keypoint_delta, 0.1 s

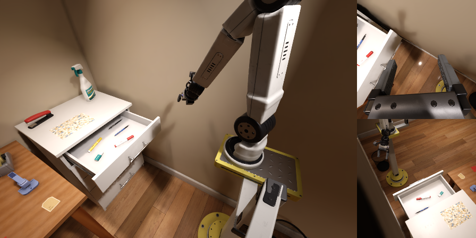R 40 406 651, -17 73 66, 98 9 16, 68. Camera 740, 0 63 77, 100 0 0

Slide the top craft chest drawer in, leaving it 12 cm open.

R500500500517502503483498497
